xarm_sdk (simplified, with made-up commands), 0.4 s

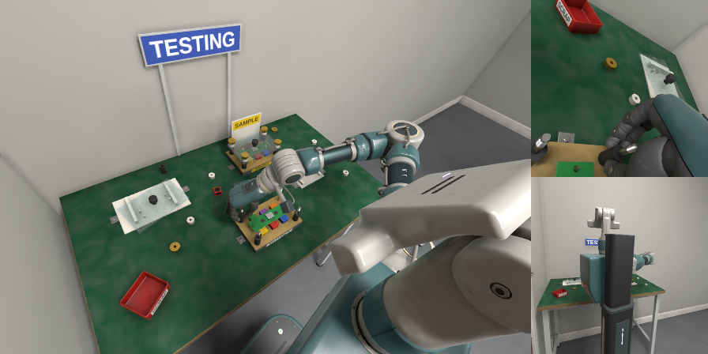R 413 -116 835, 3 1 -100, 60 80 3, 10, tips 15 33 124, 24 58 125, 6 58 125, -10 43 56, -22 42 51. Base. Camera 146 170 1460, 39 -54 -75, -73 -68 12
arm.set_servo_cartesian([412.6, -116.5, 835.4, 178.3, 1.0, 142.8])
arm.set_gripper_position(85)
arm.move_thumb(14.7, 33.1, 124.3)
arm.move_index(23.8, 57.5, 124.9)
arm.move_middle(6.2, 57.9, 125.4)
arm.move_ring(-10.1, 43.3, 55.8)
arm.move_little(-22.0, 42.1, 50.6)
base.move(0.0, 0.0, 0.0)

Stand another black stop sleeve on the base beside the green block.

arm.set_servo_cartesian([412.6, -116.5, 835.6, 178.2, 1.0, 142.8])
arm.set_gripper_position(131)
arm.move_thumb(14.5, 30.2, 124.4)
arm.move_index(24.0, 61.0, 124.9)
arm.move_middle(6.1, 61.0, 125.7)
arm.move_ring(-10.2, 43.5, 55.7)
arm.move_little(-21.6, 42.1, 50.5)
base.move(0.1, 0.0, 0.0)
